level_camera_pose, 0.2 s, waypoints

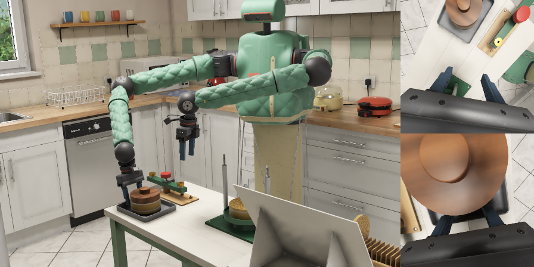R -314 732 1858, 15 98 -15, -70 0 -71, 60. L -77 517 1772, -8 100 3, 44 1 90, 63. Base. Camera 762, -1 24 97, 100 5 0
R422683714515598485430500429060 L481629693492600503544501590063 B500500500

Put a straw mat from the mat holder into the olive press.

L499623691494600502527500596060
